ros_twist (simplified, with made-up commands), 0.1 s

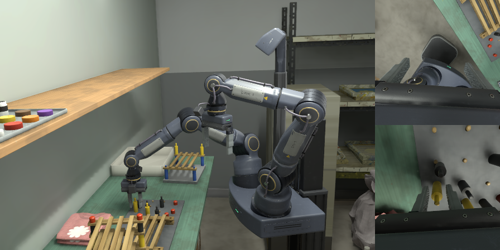R 609 -133 43, 0 0 -100, -97 23 0, 33. L 298 242 410, 0 0 -100, 50 -87 0, 110. Base. Camera 556 1429 793, -13 -96 -24, -99 14 -4

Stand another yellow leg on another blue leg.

right_twist: {linear: {x: 0.000, y: 0.000, z: 0.000}, angular: {x: 0.00, y: 0.00, z: 0.00}}
right_gripper: {position: 0.033}
left_twist: {linear: {x: 0.000, y: 0.000, z: 0.000}, angular: {x: 0.00, y: 0.00, z: 0.00}}
left_gripper: {position: 0.110}
cmd_vel: {linear: {x: 0.000, y: 0.000}, angular: {z: 0.00}}
